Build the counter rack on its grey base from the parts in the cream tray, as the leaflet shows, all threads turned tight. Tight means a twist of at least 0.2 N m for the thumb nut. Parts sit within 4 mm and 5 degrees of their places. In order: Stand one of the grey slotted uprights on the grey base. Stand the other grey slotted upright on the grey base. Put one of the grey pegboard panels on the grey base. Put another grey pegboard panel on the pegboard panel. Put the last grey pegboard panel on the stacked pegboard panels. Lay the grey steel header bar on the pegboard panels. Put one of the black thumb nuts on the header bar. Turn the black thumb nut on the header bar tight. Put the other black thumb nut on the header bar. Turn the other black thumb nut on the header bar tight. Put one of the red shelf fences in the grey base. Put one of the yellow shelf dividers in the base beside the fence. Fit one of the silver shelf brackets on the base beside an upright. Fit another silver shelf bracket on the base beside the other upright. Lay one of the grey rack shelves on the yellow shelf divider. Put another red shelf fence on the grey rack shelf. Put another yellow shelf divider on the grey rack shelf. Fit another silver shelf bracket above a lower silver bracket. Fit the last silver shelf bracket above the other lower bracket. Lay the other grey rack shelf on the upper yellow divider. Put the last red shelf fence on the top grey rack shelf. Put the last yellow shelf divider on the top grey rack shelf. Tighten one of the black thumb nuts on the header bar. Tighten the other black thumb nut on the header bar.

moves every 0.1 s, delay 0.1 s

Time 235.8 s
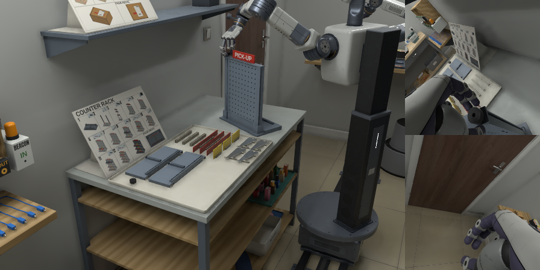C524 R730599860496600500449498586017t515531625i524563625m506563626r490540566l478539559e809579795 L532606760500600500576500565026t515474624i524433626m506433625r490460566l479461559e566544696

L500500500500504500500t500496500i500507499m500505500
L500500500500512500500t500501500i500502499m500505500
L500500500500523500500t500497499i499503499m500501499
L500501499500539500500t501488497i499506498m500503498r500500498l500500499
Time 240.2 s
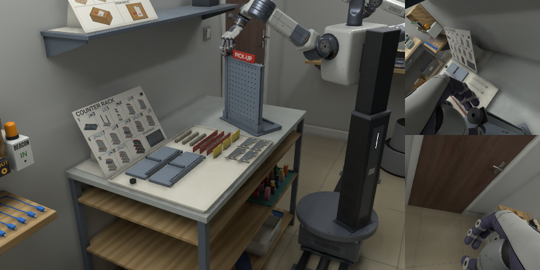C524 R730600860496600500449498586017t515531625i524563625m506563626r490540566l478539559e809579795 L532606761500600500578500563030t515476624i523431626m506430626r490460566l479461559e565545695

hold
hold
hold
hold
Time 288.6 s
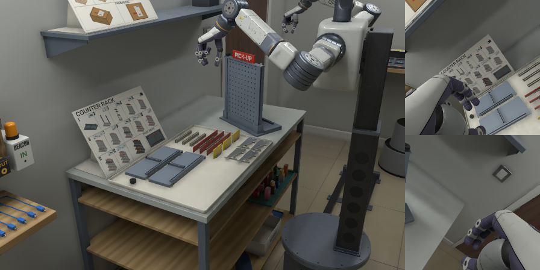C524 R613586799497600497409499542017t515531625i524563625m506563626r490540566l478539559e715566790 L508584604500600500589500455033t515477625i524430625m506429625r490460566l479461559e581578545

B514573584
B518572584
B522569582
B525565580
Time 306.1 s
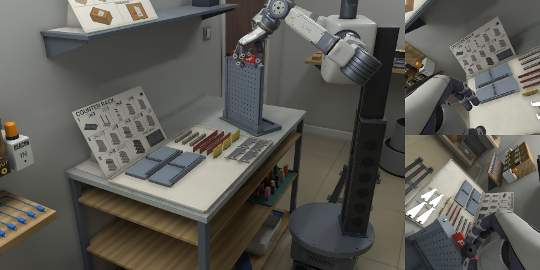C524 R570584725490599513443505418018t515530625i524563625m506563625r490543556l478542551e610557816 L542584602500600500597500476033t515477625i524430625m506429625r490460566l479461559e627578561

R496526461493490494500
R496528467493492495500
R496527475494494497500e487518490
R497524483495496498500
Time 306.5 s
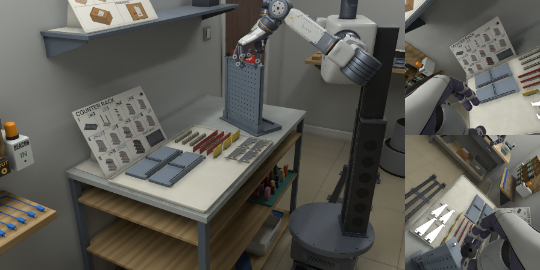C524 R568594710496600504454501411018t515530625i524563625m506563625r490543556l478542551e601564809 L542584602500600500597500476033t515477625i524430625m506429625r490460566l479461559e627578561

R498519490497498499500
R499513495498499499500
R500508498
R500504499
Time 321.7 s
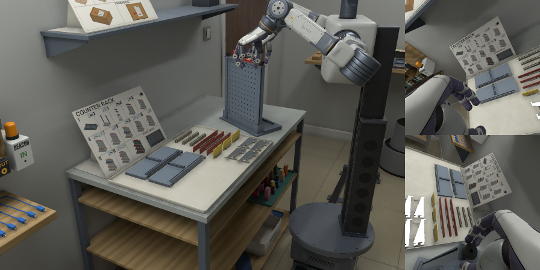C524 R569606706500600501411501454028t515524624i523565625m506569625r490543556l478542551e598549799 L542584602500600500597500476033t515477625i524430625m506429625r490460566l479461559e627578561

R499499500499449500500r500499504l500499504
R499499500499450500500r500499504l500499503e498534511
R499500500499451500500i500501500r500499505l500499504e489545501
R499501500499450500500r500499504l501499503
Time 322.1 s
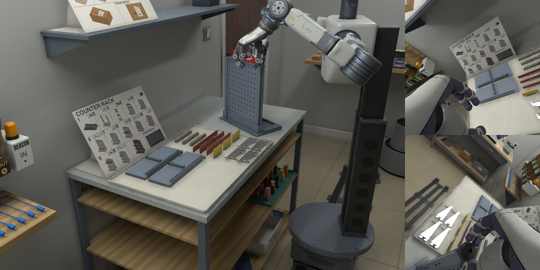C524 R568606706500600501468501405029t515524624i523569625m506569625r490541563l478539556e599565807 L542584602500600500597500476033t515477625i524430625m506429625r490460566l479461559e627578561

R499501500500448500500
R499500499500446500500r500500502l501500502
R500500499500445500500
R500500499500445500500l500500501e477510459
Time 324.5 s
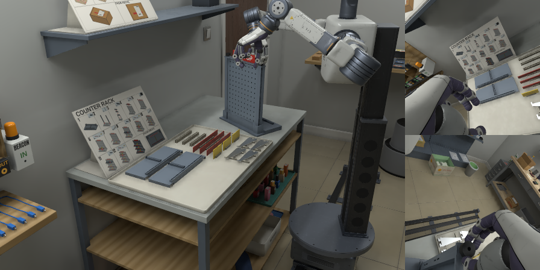C524 R568606707500600501512501401017t514531624i524564625m506561625r490540562l479540556e594572801 L542584602500600500597500476033t515477625i524430625m506429625r490460566l479461559e627578561

R501499499499519500500t504519494r500500497l500500498e509486509
R501500499500517500500
R501500499500516500500t506520493i498491497r500501497l500501498e507483504
R501500499500516500500
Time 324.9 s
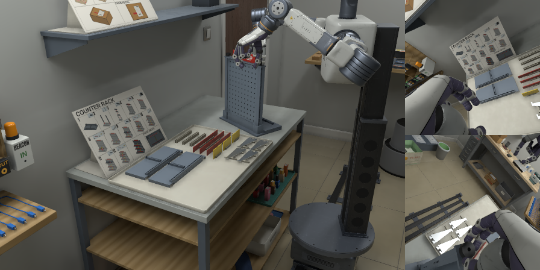C524 R568606707500600500484500401016t513530624i525563625m506560625r490540559l479540553e598566806 L542584602500600500597500476033t515477625i524430625m506429625r490460566l479461559e627578561

R501500499500516500500
R501500499500524500500r499501498l500501499
R501500498501535500500
R502500498501544500500
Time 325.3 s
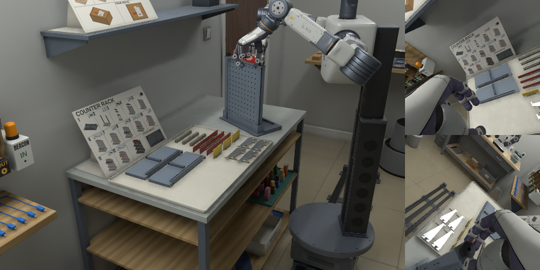C524 R568606707501600500457500410016t514531624i524564625m506560625r490542557l478541552e601561808 L542584602500600500597500476033t515477625i524430625m506429625r490460566l479461559e627578561

R502500498501547501500e497476484
R502500498500548501500e488489478
R501500498500552500500
R500500497500557500500
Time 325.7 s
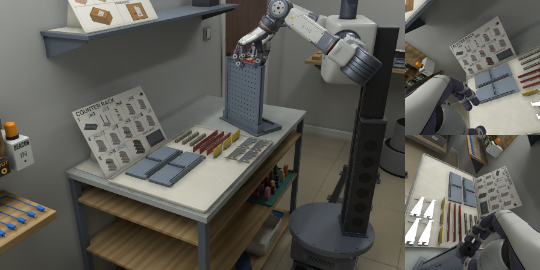C524 R568606707500600500412500453016t514531624i524564625m506560625r490542556l478541551e600552803 L542584602500600500597500476033t515477625i524430625m506429625r490460566l479461559e627577561

R500500497501554500500
R501500497502544501500e489476454
R501500499501529501500e497479467
R501500499501515500500
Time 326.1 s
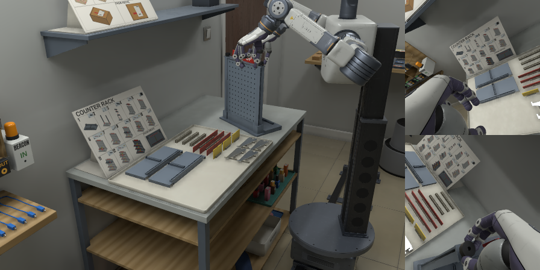C524 R568606706500600499401500517016t515531624i524565625m506560625r490542556l478541551e594544786 L542584602500600500597500476033t515477625i524430625m506429625r490460566l479461559e627578561

Rt505519494i498489497r500501500
hold
hold
R500500499501499500500t503515495i498490497m500494497
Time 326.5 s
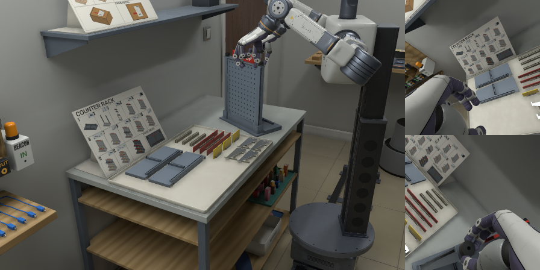C524 R568606706500600500403500525016t516532624i524565625m506560625r490542556l478541551e594541782 L542584602500600500597500476033t515477625i524430625m506429625r490460566l479461559e627578561

R500500499501497500500t501506499i499496499m500498499
R500500499500488500500t500499500i500501500m500501500
R500500500500478500500t500497500i500503500m500503500
R500500500500464500500t500495500i500505500m500504500
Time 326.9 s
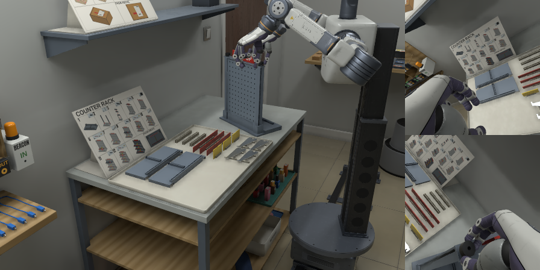C524 R568606706500600500401500510020t516530624i524567626m505563625r490543556l478541551e595543786 L542584602500600500597500476033t515477625i524430625m506429625r490460566l479461559e627578561

R500500500500453499500t500494500i500505500m500508500r500499504l500499503e512521544
R500500500500447499500t500496500i500502500m501507500
R500500501499447500500i500499500m501506500r500497504l501497504
R500500501499449501500m501501500r500499505l501499504
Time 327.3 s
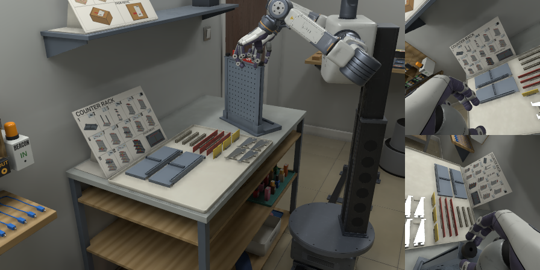C524 R568606706501600501411501454031t515524624i524571626m506570625r490541560l478540554e598549798 L542584602500600500597500476033t515477625i524430625m506429625r490460566l479461559e627578561

R499500501499451500500m500499500l501499504
R499500500500453500500m500498500r500501503
R499500500500453500500r500500502l500500502e491538501
R499500500500452500500r500500502
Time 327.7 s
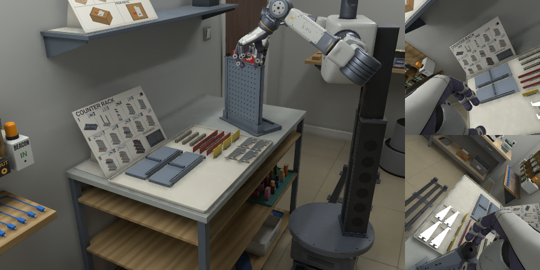C524 R568606706500600500458501409030t515524624i524570626m506570625r490541564l479539558e601561807 L542584602500600500597500476033t515477625i524430625m506429625r490460566l479461559e627578561

R499501500500448500500
R499500500500446500500
R500501499500445500500
R500500499500445500500e477512460
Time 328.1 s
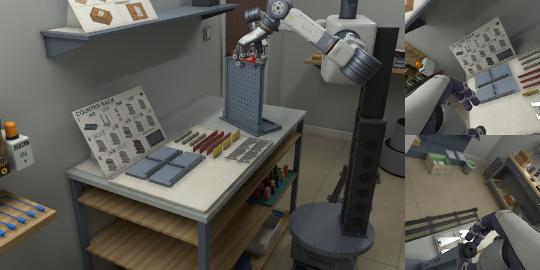C524 R568606707500600501526501403030t515524624i524570626m506570625r490540566l478539559e594574802 L542584602500600500597500476033t515477625i524430625m506429625r490460566l479461559e627578561

R500500499500446500500e480502459
R500500500500451500500e483495460
R500500500500460500500
R500500500500473500500
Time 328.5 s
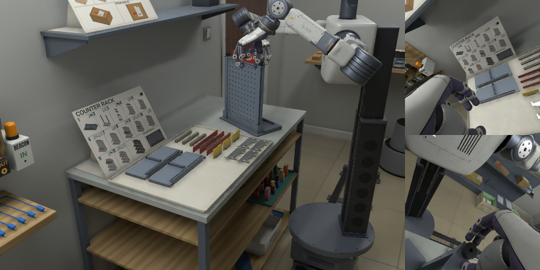C524 R568606706500600500582500442030t515524624i524570626m506570625r490541566l478539559e586577786 L542584602500600500597500476033t515477625i524430625m506429625r490460566l479461559e627577561

R500500500500487500500
hold
hold
hold
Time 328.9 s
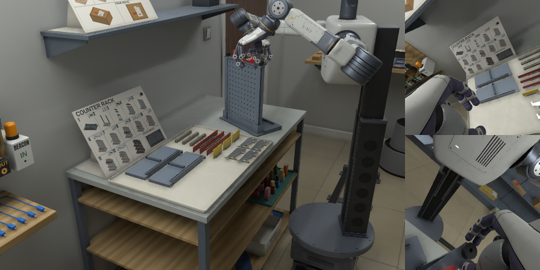C524 R568606706501600500591499458030t515524624i524570626m506570625r490541566l478539559e584577780 L542584602500600500597500476033t515477625i524430625m506429625r490460566l479461559e628577561

R500500500501501501500t500504500i500495500m500495500
R500500500501502501500i500494500
R500500500500503500500i499494500m500495500
R500500500500504500500t499503500i499494500m500495500
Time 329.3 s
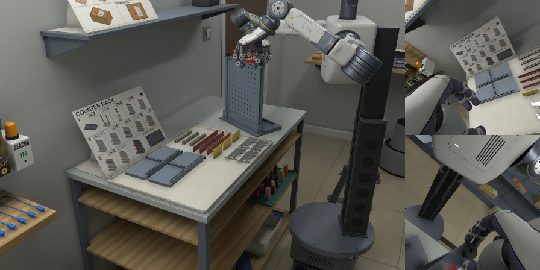C524 R568606706500600501590500456022t516527624i524565626m506566625r490541566l478539559e584576780 L542584602500600500597500476033t515477625i524430625m506429625r490460566l479461559e628577561

R500500500500513500500t499503500i500494500m500499500e504497512
R500500500500525500500t500501500i500499499m500499499
R500500501500541500500t502508498i499497498m500496498r500500499l501500499
R500501501500553500500t503516495i499494497m499491496r500500497l501500497e521496546
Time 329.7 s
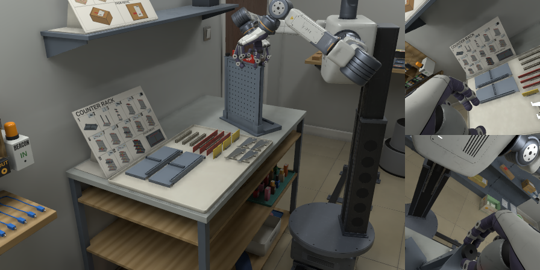C524 R568606706500600501577501436020t514527624i524561625m506565625r490541566l478539559e585576784 L542584602500600500597500476033t515477625i524430625m506429625r490460566l479461559e627578561

R500500501499559501500t503520494i499491497m499490496
R501500501499560501500t503518494r500500497l501500497e527479542
R501499500499557501500m500489496r500500497l501501497
R501499500499552500500e524463524
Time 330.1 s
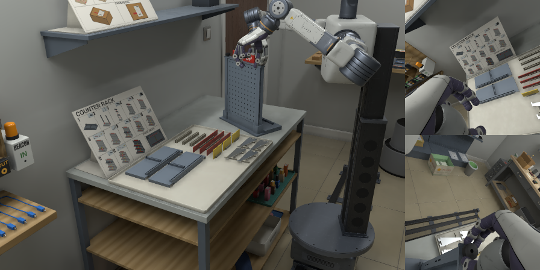C524 R568606706500600501509501400017t515530624i524561625m506564625r490540562l479539556e594572801 L542584602500600500597500476033t515477625i524430625m506429625r490460566l479461559e627578561

R500500499499549500500r500500497l500500498
R500500500500548500500l500500498
R500500500500548500500t502518494r500501497l500500498
R501500500500548500500e498477485
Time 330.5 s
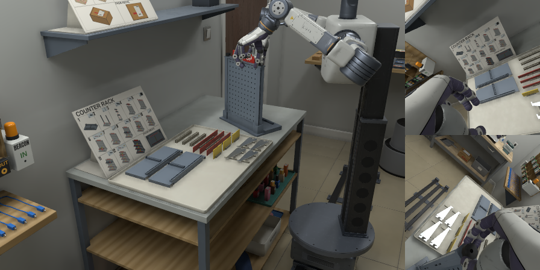C524 R568606706500600501446501416017t516530624i524561625m506564625r490540559l479540553e601558807 L542584602500600500597500476033t515477625i524430625m506429625r490460566l479461559e627578561

R500500499500549500500e488490479
R500500499500552500500r500501498l500501499
R499500499500556500500
R500500499500555501500
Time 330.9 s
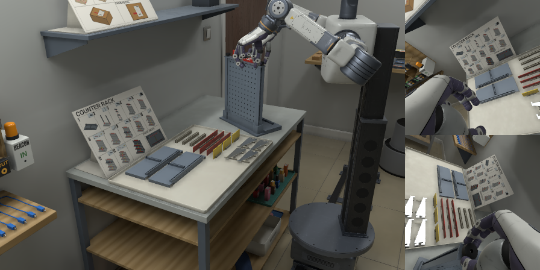C524 R568606706501600500405501469017t516530624i524561625m506563625r490542557l479540552e599551800 L542584602500600500597500476033t515477625i524430625m506429625r490460566l479461559e627578561

R500500499501545501500r499501499l500501499e489478455
R501500499501531500500e495480467
R501500500500516499500
hold
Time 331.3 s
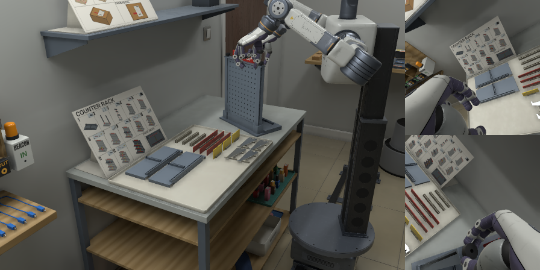C524 R568606706499600500403499522017t515530624i524561625m506564625r490543556l478542551e594542783 L542584602500600500597500476033t515477625i524430625m506429625r490460566l479461559e627577561

hold
hold
R500500500501499500500t502514496i498493498m500491497
R500500500501497500500t501506499i499497499m500497499
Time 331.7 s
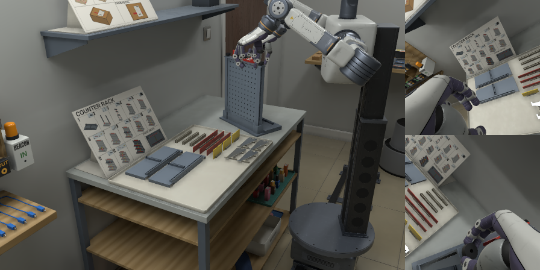C524 R568606706500600500403500524017t516530624i524561625m506564625r490543556l478542550e594541782 L542584602500600500597500476033t515477625i524430625m506429625r490460566l479461559e627578561

R500500500500488500500t500499500i500501500m500501500
R500500500500478499500t500497500i501503500m500503500
R500500500500464499500t500496500i500504500m500505500e509514535
R500500501500454500500
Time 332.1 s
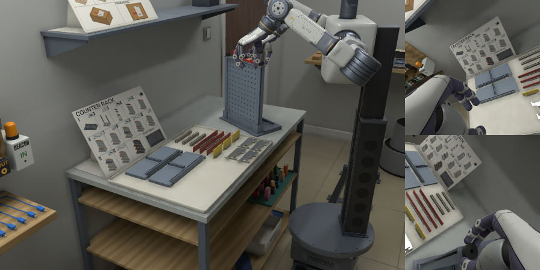C524 R568606706501600501400501504022t516527624i525563625m507566625r490543556l478542550e595543786 L542584602500600500597500476033t515477625i524430625m506429625r490460566l479461559e627578561

R500500501499448500500t499499500i500504500r500499502l500499501e515525546
R500500501499446500500t499499500i500503500r500499504l500499503
R499499501499449500500i500503500l501498506
R499500500499451500500r500499506
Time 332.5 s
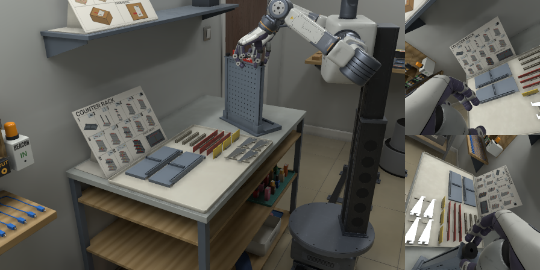C524 R569606706500600501421501439028t515525624i524568625m507569626r490541558l478541553e600552802 L542584602500600500597500476033t515477625i524430625m506429625r490460566l479461559e627578561

R499500499499452500500i499501500l500500502
R499500499499452500500r500501503l500500502e490540500
R499500500500450500500r500500502
R499501501500448500500r500500502
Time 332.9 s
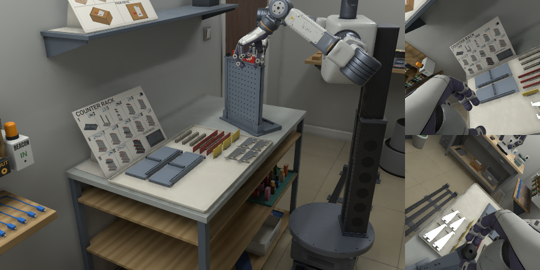C524 R568606706500600500474500403029t515525624i523569625m507569626r490541564l478540557e599564807 L542584602500600500597500476033t515477625i524430625m506429625r490460566l479461559e627578561

R499500500500446500500l501500502
R500500500500445500500
R500500499500445500500r500499501
R500500499500446500500e479502457
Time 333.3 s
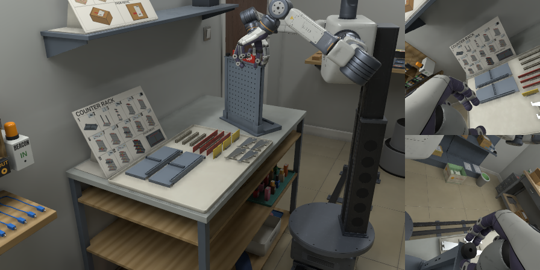C524 R568606706500600500545500410029t515525624i523569625m507569626r490541565l479539559e592576798 L542584602500600500597500476033t515477625i524430625m506429625r490460566l479461559e627578561

R500500499500451500500e483494460
R500500500500461500500
R500500500501474500500
hold
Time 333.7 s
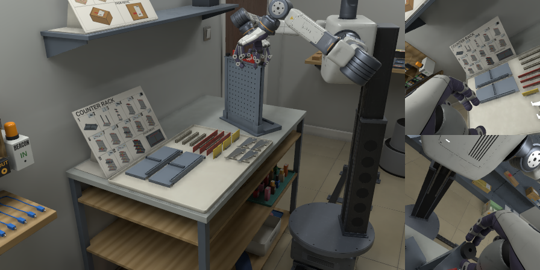C524 R568606706501600500588499452029t515525624i523569625m507569626r490540566l479539559e585576783 L542584602500600500597500476033t515477625i524430625m506429625r490460566l479461559e627578561

hold
R500500501500500501500
R500500500
hold
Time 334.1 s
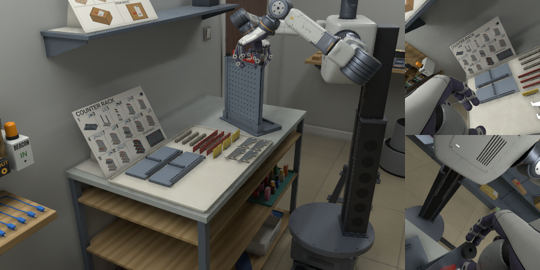C524 R568606706500600500591500458029t515525624i523569625m507569626r490540566l479539559e584576780 L542584602500600500597500476033t515477625i524430625m506429625r490460566l479461559e627578561

hold
hold
R500500500500501500500t500504501i500496501m500494500
R500500500500502500500
R500500500500503500500t500504500i500495500m500494500
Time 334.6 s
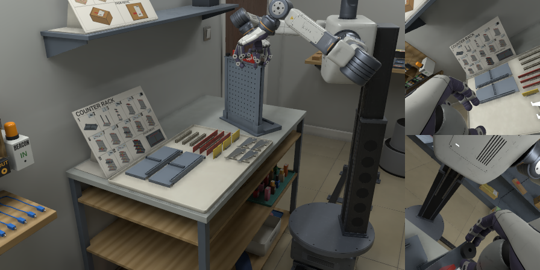C524 R568606706500600500590500457025t515526625i523567626m507566626r490540566l479539559e584576780 L542584602500600500597500476033t515477625i524430625m506429625r490460566l479461559e627578561

R500500500500504500500t500506500i500493500m500494500
R500500501500513500500t500501500i500495500m500497500
R500500501500525500500t501508498i500496498m500497498r500500499e508499523
R500501501500541500500t502517495i499494497m499494497r500500497l500500497
